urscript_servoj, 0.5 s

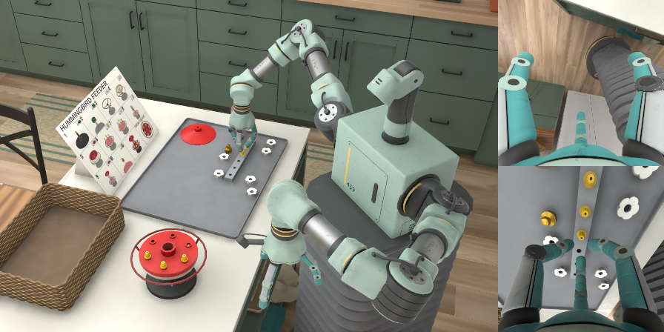R joints 52 117 -96 105 -95 55 39, 120 -645 73, 0 0 -100, -34 94 0, 26, tips 0 -21 147, 18 10 147, -18 10 147. L joints 109 36 -86 111 -112 121 -54, 429 142 324, 0 0 -100, 0 -100 0, 142, tips 0 82 147, 71 -41 147, -71 -41 147. Torso joints 386. Base. Camera 921 884 1362, -37 -68 -63, -88 47 1
servoj([0.8995, 2.0470, -1.6685, 1.8287, -1.6656, 0.9608, 0.6738]) # right
rq_move(209) # right
set_thumb([0.000, -0.021, 0.147]) # right
set_index([0.018, 0.010, 0.147]) # right
set_middle([-0.018, 0.010, 0.147]) # right
servoj([1.8954, 0.6206, -1.5058, 1.9337, -1.9569, 2.1146, -0.9502]) # left
rq_move(0) # left
set_thumb([0.000, 0.082, 0.147]) # left
set_index([0.071, -0.041, 0.147]) # left
set_middle([-0.071, -0.041, 0.147]) # left
set_torso([0.386])
set_base([0.000, 0.000, 0.0000])

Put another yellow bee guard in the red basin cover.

servoj([0.9103, 2.0377, -1.7079, 1.7922, -1.6422, 0.9339, 0.6514]) # right
rq_move(208) # right
servoj([1.8965, 0.6205, -1.5060, 1.9339, -1.9568, 2.1153, -0.9503]) # left
set_base([0.000, 0.000, 0.0002])
